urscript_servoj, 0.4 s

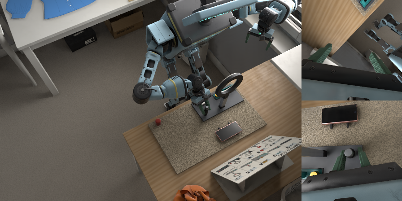R joints 110 52 -95 135 -140 78 80, 475 -175 833, 57 9 -82, 16 -99 1, 34. L joints 142 59 -77 132 -61 104 -162, 342 238 1041, 0 0 -100, -86 -50 0, 110. Torso joints 350. Base. Camera 1033 -762 2267, -47 20 -86, 48 88 -5
servoj([1.9228, 0.8997, -1.6606, 2.3631, -2.4353, 1.3636, 1.4031]) # right
rq_move(175) # right
servoj([2.4775, 1.0258, -1.3506, 2.3035, -1.0640, 1.8211, -2.8218]) # left
rq_move(0) # left
set_torso([0.350])
set_base([0.000, 0.000, 0.0000])

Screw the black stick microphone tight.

servoj([2.0495, 1.0743, -1.7743, 2.2750, -2.1041, 0.8571, 0.6000]) # right
servoj([2.4782, 1.0254, -1.3506, 2.3028, -1.0637, 1.8223, -2.8216]) # left
set_base([0.000, 0.000, 0.0001])
